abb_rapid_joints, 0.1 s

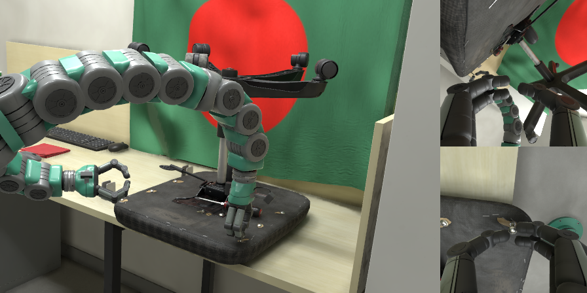R joints 13 19 14 12 -15 25 149, 651 -581 82, 0 0 -100, -100 2 0, 7, tips 0 -14 128, 12 11 130, -12 9 129. L joints -9 17 -29 29 5 -30 -101, 681 -235 152, 58 -82 1, 58 42 70, 11, tips 0 15 130, 12 -13 131, -12 -14 131. Camera -406 -931 591, 90 36 -25, 39 -92 7
T_ROB_R: MoveAbsJ [12.8,19.1,13.8,11.5,-15.2,24.7,148.8], vmax, fine, tool0;
T_ROB_R: g_MoveTo 7.1;
T_ROB_R: Set_thumb [0.0,-14.2,128.1];
T_ROB_R: Set_index [11.5,11.4,129.6];
T_ROB_R: Set_middle [-11.5,8.7,129.5];
T_ROB_L: MoveAbsJ [-9.3,16.7,-29.2,29.4,5.1,-30.3,-101.0], vmax, fine, tool0;
T_ROB_L: g_MoveTo 11.0;
T_ROB_L: Set_thumb [0.0,14.7,129.7];
T_ROB_L: Set_index [11.5,-13.3,130.5];
T_ROB_L: Set_middle [-11.5,-13.5,131.0];

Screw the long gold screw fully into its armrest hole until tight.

T_ROB_R: MoveAbsJ [12.9,19.1,13.8,11.5,-15.2,24.7,148.6], vmax, fine, tool0;
T_ROB_R: g_MoveTo 13.8;
T_ROB_R: Set_thumb [0.0,-18.0,128.0];
T_ROB_R: Set_index [11.5,14.5,129.6];
T_ROB_R: Set_middle [-11.5,10.7,129.5];
T_ROB_L: g_MoveTo 10.9;
T_ROB_L: Set_thumb [0.0,14.8,129.7];
T_ROB_L: Set_index [11.5,-13.6,130.7];
T_ROB_L: Set_middle [-11.5,-13.6,130.9];
